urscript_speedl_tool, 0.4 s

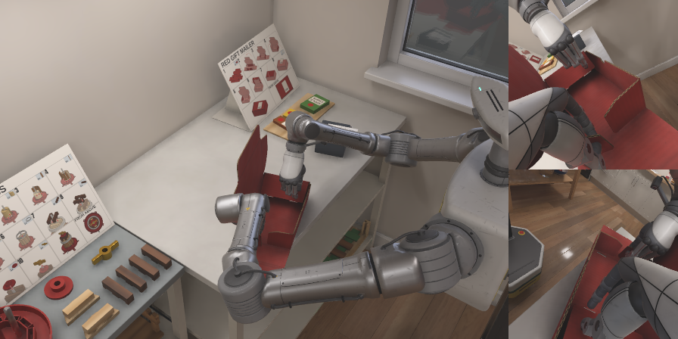R 155 1187 1303, 15 98 14, -40 19 -90, 6, tips 16 35 134, 18 67 136, 7 47 80, -11 43 71. L 21 1217 1128, 7 100 -4, -42 0 -91, 0, tips 18 -40 123, 20 -54 122, 7 -49 66, -11 -47 60. Base. Camera 1257, 1 64 77, 100 -1 0

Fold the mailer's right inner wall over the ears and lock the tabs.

speedl(in_tool([-0.030, -0.031, -0.033, 0.11, -0.13, 0.07]), a=5) # right
rq_move(210) # right
set_thumb([-0.001, -0.018, 0.002]) # right
set_index([-0.003, 0.015, 0.000]) # right
set_middle([0.000, 0.000, 0.000]) # right
set_ring([0.000, 0.000, 0.000]) # right
speedl(in_tool([0.000, 0.000, 0.000, 0.00, 0.00, 0.00]), a=5) # left
rq_move(255) # left
set_thumb([0.000, 0.000, 0.000]) # left
set_index([0.000, 0.000, 0.000]) # left
set_middle([0.000, 0.000, 0.000]) # left
set_ring([0.000, 0.000, 0.000]) # left
set_base([0.000, 0.000, 0.000])
